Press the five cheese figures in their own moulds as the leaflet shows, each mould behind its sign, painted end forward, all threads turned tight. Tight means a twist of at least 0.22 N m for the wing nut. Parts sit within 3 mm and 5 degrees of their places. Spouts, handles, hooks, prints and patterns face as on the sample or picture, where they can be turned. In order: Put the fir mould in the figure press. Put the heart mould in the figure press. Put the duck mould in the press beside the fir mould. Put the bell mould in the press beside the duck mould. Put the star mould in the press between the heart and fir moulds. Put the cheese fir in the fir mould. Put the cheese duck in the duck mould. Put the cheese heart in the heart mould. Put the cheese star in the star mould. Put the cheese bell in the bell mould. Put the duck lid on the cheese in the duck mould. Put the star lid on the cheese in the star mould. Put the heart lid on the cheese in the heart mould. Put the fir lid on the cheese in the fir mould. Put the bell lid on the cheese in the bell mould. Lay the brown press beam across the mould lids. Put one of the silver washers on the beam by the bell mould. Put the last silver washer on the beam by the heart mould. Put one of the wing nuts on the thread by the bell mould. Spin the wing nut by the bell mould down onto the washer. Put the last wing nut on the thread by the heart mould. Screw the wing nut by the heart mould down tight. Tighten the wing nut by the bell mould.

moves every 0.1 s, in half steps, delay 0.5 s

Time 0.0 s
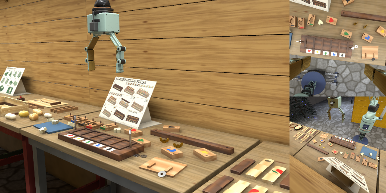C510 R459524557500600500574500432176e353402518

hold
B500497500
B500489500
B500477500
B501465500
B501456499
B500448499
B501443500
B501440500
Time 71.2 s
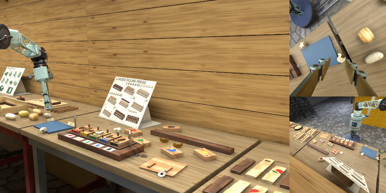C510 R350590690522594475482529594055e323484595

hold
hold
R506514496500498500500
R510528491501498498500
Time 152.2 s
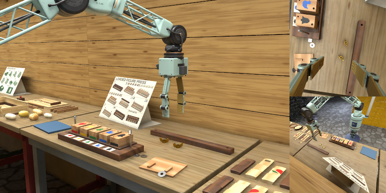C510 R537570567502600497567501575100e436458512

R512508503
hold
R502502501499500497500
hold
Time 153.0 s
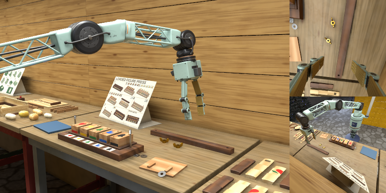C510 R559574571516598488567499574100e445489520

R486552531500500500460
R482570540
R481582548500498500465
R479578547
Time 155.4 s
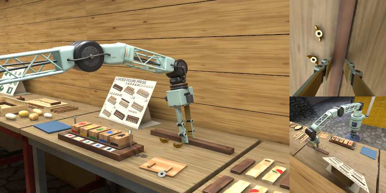C510 R554607584516598487567498574039e443506530

R453454501
R438452501
R422456498
R413462498
R400464499
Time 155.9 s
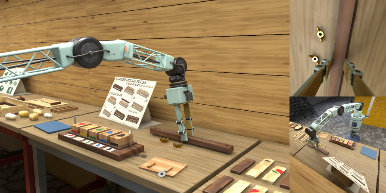C510 R552603585517598487567498574039e443503530

R386464500
R378466498
R376464499498500505500
R380468499
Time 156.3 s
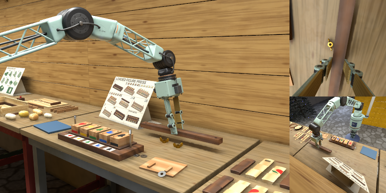C510 R538595585518598488567497574039e434476529

R380468499
R378468498
R377466500
R379468501
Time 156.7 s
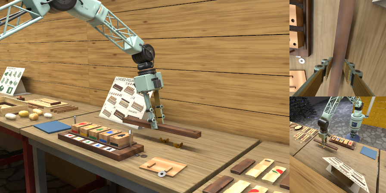C510 R513588585519597489566495575039e420450529

R379468501
R386472500
R395476499
R412484500
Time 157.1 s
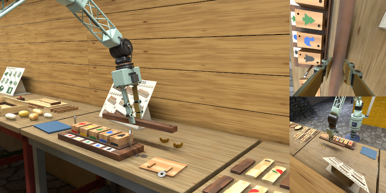C510 R487581584519598489566496575039e404431528

R429492501
R453500503
R475506502
R491508500
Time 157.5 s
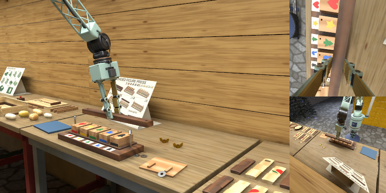C510 R461575584519598488566496575039e388417526

R497506501
hold
hold
hold
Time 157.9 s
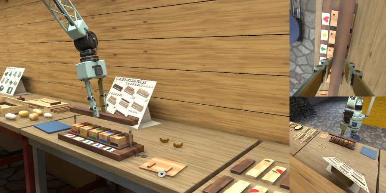C510 R447573584518598488566497575039e378411526

R500508500
R500518500497500501500
R501520503
R501516503
R500518500
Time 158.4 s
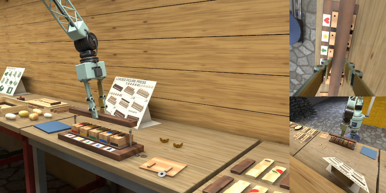C510 R446575584516598487567498575039e379412527

R500526500
R500530500
R500528500
R498524499
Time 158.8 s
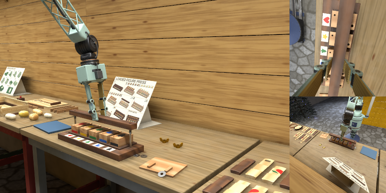C510 R446578584516598486567500574039e380414529

R498518499
R500510500
hold
hold
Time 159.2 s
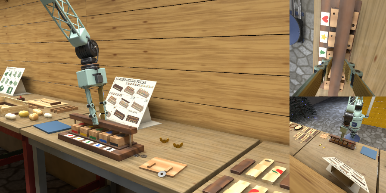C510 R447584584516598486567500575039e382417531

R500500500500500500510
R500500500500500500509
hold
hold
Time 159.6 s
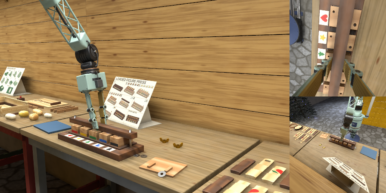C510 R446588584516598486567500575039e383419532

R500498500
R497486503
R496472505
R497460503
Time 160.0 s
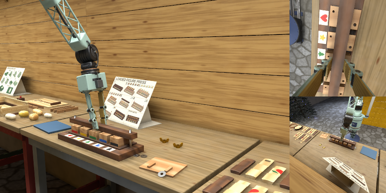C510 R446588584516598486567499575043e383419532

R505454498499498502500
R528450475500494504500
R558454454501490507500
R582470434504486511500
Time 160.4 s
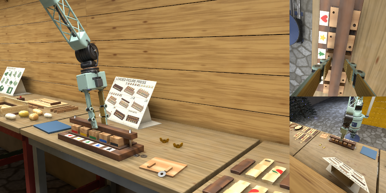C510 R446586584516598486567499574048e383418532

R594484428506484511500
R599494421507482510500
R598500423505482509500
R598502423506482507500
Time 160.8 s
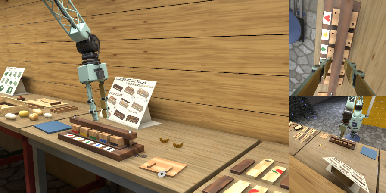C510 R450576581515598487564500577048e381413527

R598510423506484507500
R593530425504484506500
R584554435505484504500
R565580448504488502500
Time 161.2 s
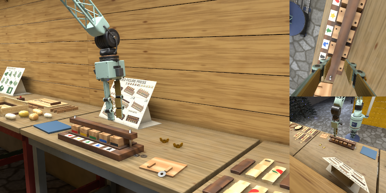C510 R470573565508599493554502584048e393412514

R546592461503492499500
R526594481501496498500
R510580491501498498500
R503552497
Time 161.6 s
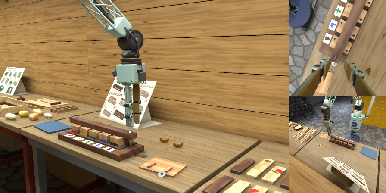C510 R491577549501600498542501591048e409418503

R500532500
R499514502
hold
hold
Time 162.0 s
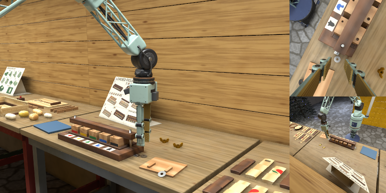C510 R500596542498600500537501593048e423431500

hold
R498508499500506500496
R499518497500510500500
R499526497500510500500
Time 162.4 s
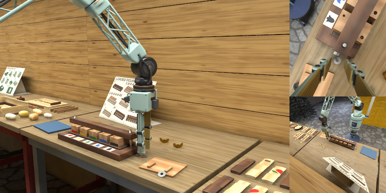C510 R500602542499600500537500593048e426435502

R498528499500510500500
R498522499
R500514500
R500506500
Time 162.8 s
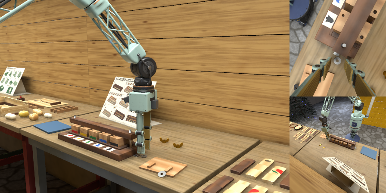C510 R500603542500600500540500592046e426435502

hold
hold
R500504500500500500490
R500504500500500500490
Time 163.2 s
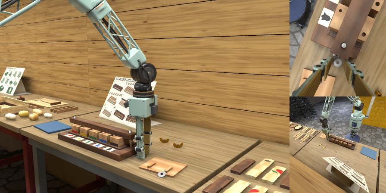C510 R500608541500600500545500590044e428438503

R500504500500500500490
R500504500500500500481
hold
hold
hold
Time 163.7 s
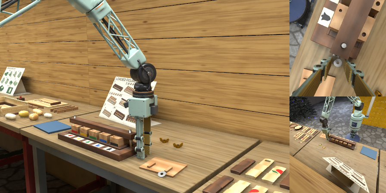C510 R500608541500600500545500590044e428438503

R500502500500500500493
R500502500500500500504
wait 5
R500488500
R500468500
R497432501
R497406503
R489388504
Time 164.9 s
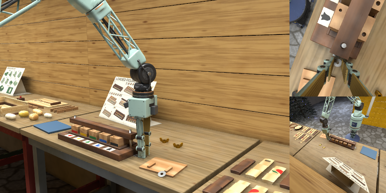C510 R500608542500600500545500589027e428438503

R485390509
R471410516
R459438523
R450472528
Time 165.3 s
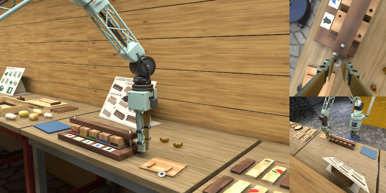C510 R499598542501600500545499589027e425434501

R450494528
R464510521
R480510511
R492506503
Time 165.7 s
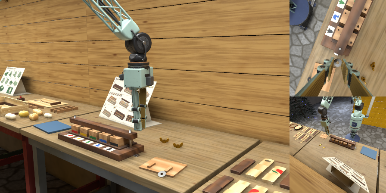C510 R495577544501600501545499589027e414420498

hold
hold
R500508500
R500518500
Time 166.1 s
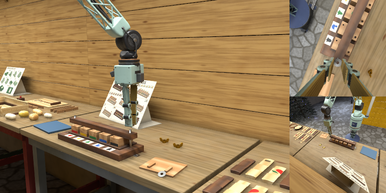C510 R486576549501600500545500590027e408416501

R500520500
R500516500
R500516500
R500518500
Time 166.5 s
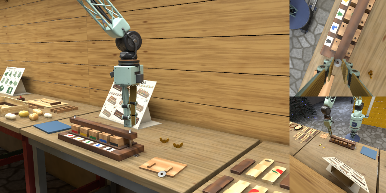C510 R485576549500600500545500590027e408416501

R500518500
R500514500
R500508500
hold
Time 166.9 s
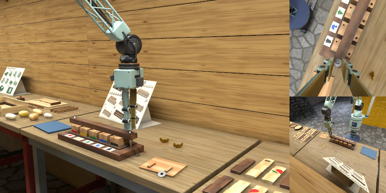C510 R485580549500600500545500590027e410418502

hold
R502502501500500500513
hold
hold
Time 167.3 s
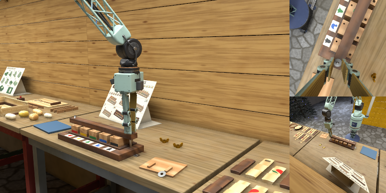C510 R485584549500600500545500590027e411420503

R500502500
R500500500
R500488500
R502476495500504500500
R511466476500520500500
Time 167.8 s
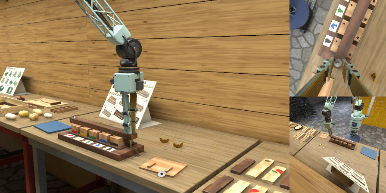C510 R485584549500600500545500590033e411420503

R522466455500538500500
R534474434500554500500
R539482423500564500500
R541492418499568502500
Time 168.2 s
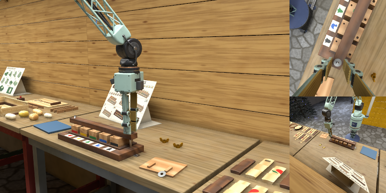C510 R485583549500600500545500590040e411420503

R541496418499570502500
R542500416500570500500
R542500416498568499500
R541504418498568499500
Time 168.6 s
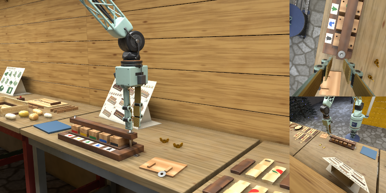C510 R490576541501600500566499575040e410416496

R540510419498568499500
R540522419498568499500
R541538422498566499500
R536564433496556498500
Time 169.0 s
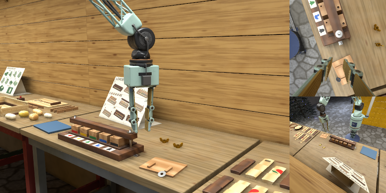C510 R499575523500600501595500531040e415415485

R527580444496546498500
R517582466496530498500
R508574482498514499500
R502552495499504497500
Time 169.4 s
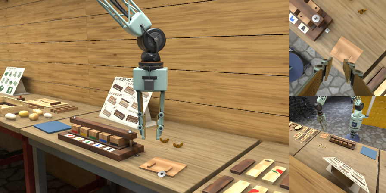C510 R508577504499600501598501479040e421418475

R499530497
R497512501
hold
hold
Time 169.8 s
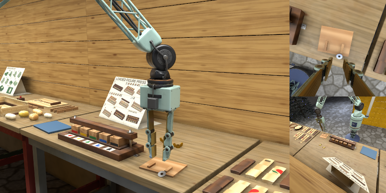C510 R514592492499600501584501446040e432427471

hold
R502518501500502500500
R502532501
R502536501
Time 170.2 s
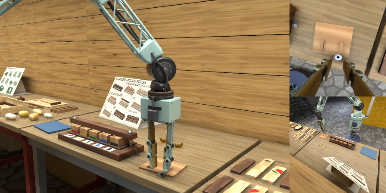C510 R514601491500600500583501444040e435431471

R499528502
R499516502
R500506500
R500498500501500498503
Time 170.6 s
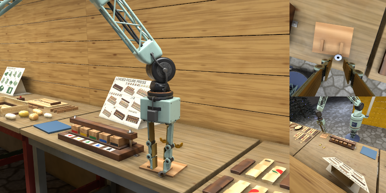C510 R514602491500600500583500444040e435432471

hold
hold
hold
hold
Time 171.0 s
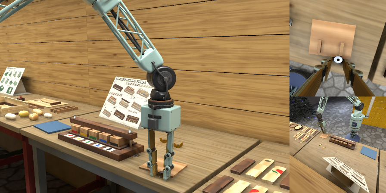C510 R514608492500600500583501444040e438436472

hold
R498500499499500502482
hold
hold
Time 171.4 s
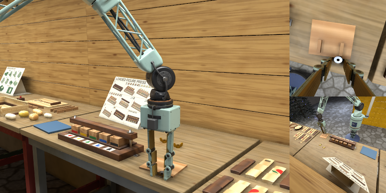C510 R514608492500600501583500444043e438435472

hold
R502500501
hold
R499500497
R493500490501500498495
R490500487
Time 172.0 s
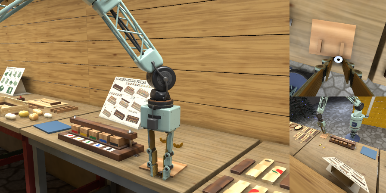C510 R514608492499600500583501444030e438436472

R490500487
R493502490
R498500495
R499500497
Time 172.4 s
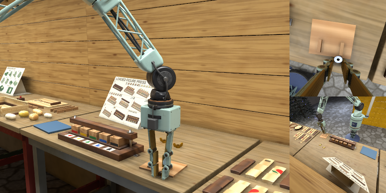C510 R514608491500600500583500444029e438436472

hold
hold
hold
hold
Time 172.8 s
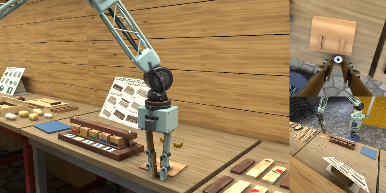C510 R512608489500600501583500444029e437434470

R500500500500500500513
hold
hold
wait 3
R505500504
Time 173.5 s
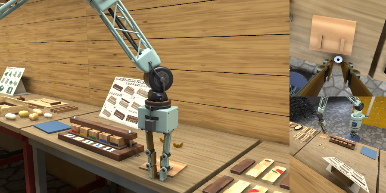C510 R512608489500600501583500444029e437434470

R510500513
R511502516
R508504512
R504506506
R500506504500500500500
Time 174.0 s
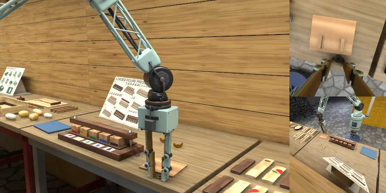C510 R512608489500600501583500444042e437434470

R501506503
hold
hold
R501506503500500500490
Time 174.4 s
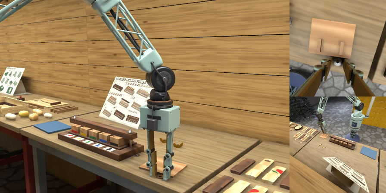C510 R514608491500600500583500444042e438436472

R501506503500500500490
R501506503500500500490
R499506502500500500490
R499504502500500500490
R499504502500500500490
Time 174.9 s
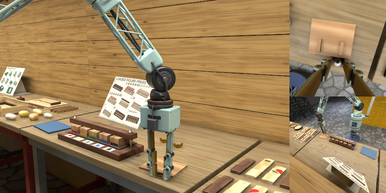C510 R514608491500600500582500443042e438436472

R500504500500500500491
hold
hold
hold
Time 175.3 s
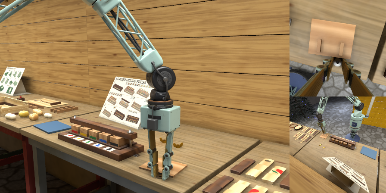C510 R514608492500600500582500443032e438436472

R500490500
R499470502
R498436504
R493410510
R479392521
R466390537
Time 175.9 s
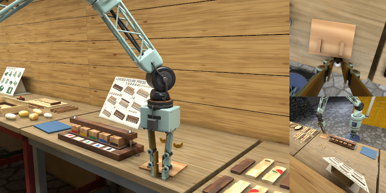C510 R514608492500600500582500443028e438436472

R450410559
R436434579
R426462592
R417482597
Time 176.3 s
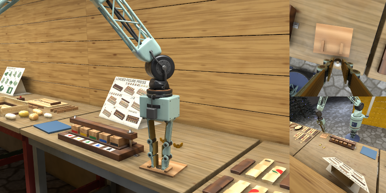C510 R514596492501600500582499443028e432428471

R417496599
R416500600
R416502600
R418500599
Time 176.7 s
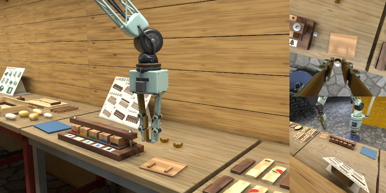C510 R504576504502600500582499443028e418414476

R417500599
R417502599
R416502600
R416500600
